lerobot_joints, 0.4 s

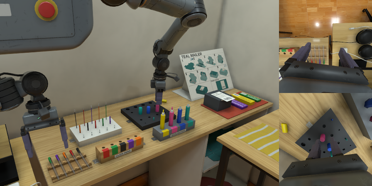R joints 18 79 -57 83 -51 -6 19, 303 -579 94, -1 1 -100, -94 35 1, 33. L joints -25 21 -68 127 -10 -101 76, -11 -13 170, -23 -6 -97, 4 100 -7, 94. Torso joints 583. Base. Camera -661 -22 624, 83 -38 -40, -41 -91 2
{"right_j1.pos": 18.2, "right_j2.pos": 78.5, "right_j3.pos": -57.0, "right_j4.pos": 83.3, "right_j5.pos": -51.0, "right_j6.pos": -6.4, "right_j7.pos": 18.9, "right_grip.pos": 36, "left_j1.pos": -24.8, "left_j2.pos": 20.5, "left_j3.pos": -68.3, "left_j4.pos": 127.1, "left_j5.pos": -9.8, "left_j6.pos": -101.1, "left_j7.pos": 76.0, "left_grip.pos": 100, "t1.pos": 582.8, "forward.pos": 0.0, "left.pos": 0.0, "turn_left.pos": 0.0}

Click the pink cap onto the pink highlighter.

{"right_j1.pos": 19.6, "right_j2.pos": 75.9, "right_j3.pos": -56.8, "right_j4.pos": 79.9, "right_j5.pos": -52.0, "right_j6.pos": -7.2, "right_j7.pos": 17.2, "right_grip.pos": 36, "left_j1.pos": -24.8, "left_j2.pos": 20.5, "left_j3.pos": -68.3, "left_j4.pos": 127.1, "left_j5.pos": -9.8, "left_j6.pos": -101.1, "left_j7.pos": 75.9, "left_grip.pos": 100, "t1.pos": 582.8, "forward.pos": -0.1, "left.pos": 0.0, "turn_left.pos": 0.0}
